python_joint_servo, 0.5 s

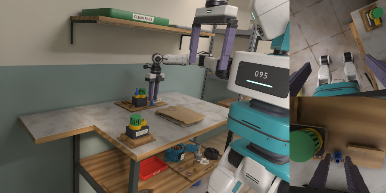R joints 89 119 -92 97 -90 87 -126, 192 -652 55, 0 0 -100, -97 -25 0, 33. L joints 140 -1 -100 68 140 -100 69, 369 -51 371, 0 0 -100, 0 -100 0, 128. Torso joints 302. Base. Camera 862 453 431, -47 -84 -27, -88 46 9
right.servo_j([1.554, 2.069, -1.602, 1.692, -1.566, 1.521, -2.205])
right.gripper.move(0.033)
left.servo_j([2.449, -0.013, -1.749, 1.185, 2.452, -1.747, 1.197])
left.gripper.move(0.128)
torso.move(0.302)
base.move(0.000, 0.000, 0.000)

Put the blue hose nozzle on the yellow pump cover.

right.servo_j([1.550, 2.067, -1.600, 1.697, -1.571, 1.521, -2.197])
right.gripper.move(0.000)
